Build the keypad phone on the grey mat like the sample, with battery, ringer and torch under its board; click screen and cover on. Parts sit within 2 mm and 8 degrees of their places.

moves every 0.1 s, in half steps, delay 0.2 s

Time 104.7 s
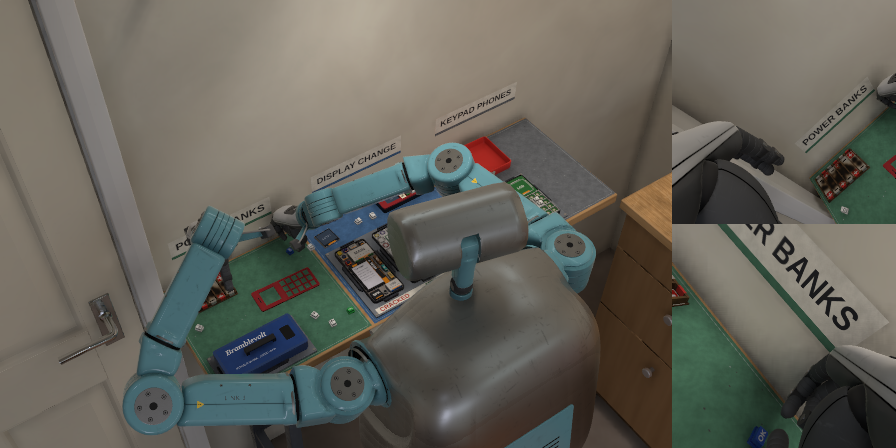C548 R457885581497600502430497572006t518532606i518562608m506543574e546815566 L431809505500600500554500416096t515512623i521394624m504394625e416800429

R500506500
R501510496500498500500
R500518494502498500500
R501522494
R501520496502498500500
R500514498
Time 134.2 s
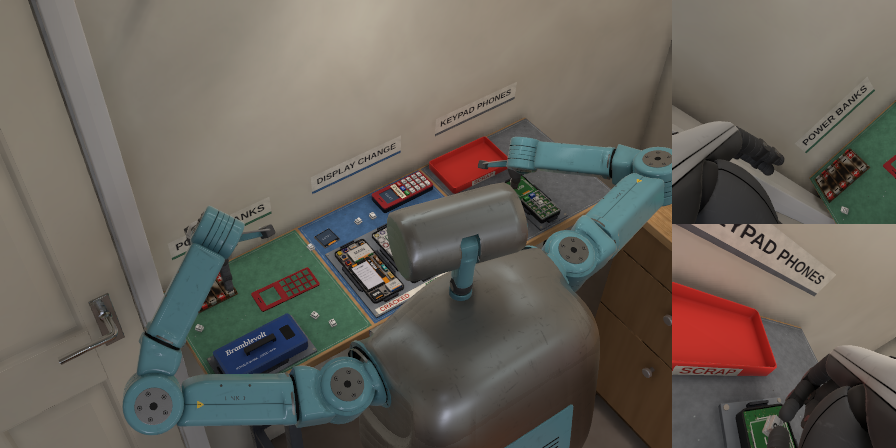C548 R592878621502600503532496595001t518534606i518557608m506544567e645815559 L431809505500600500554500416096t515512623i521394624m504394625e416800429

R525498490500540498500
R526498488500538500500
R524498487500538500500
R524500485500540498500
R524500487500540498500e489490512
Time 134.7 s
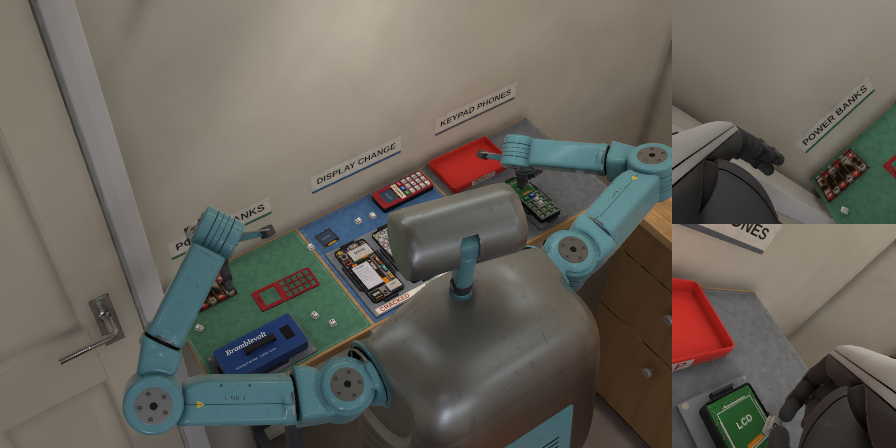C548 R599877618503600502564496577001t518534606i518557608m506544567e643814561 L431809505500600500554500416096t515512623i521394624m504394625e416800429

R524502487500536500500
R521502489500534500500
R517508490500528498500
R512510495500520498500
R507512496
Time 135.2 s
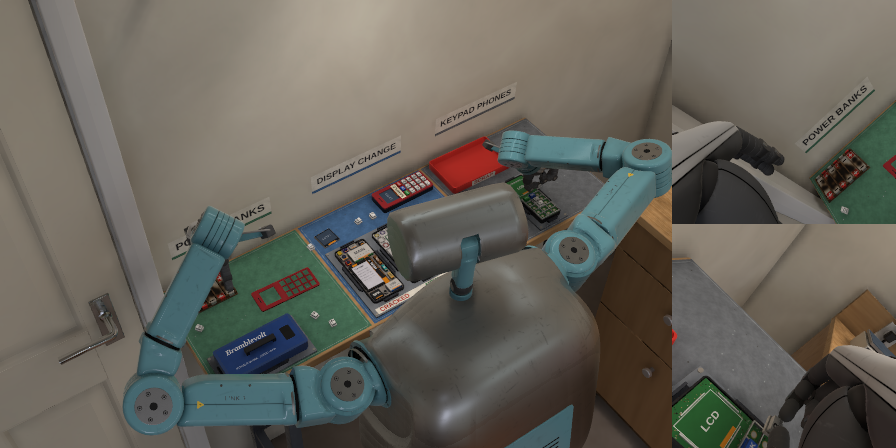C548 R605878615504600501586495551001t518534606i518557608m506544567e641813563 L432809505500600500554500416096t515512623i521394624m504394625e416800429

R504510499500504500500
hold
R500502500
hold
hold
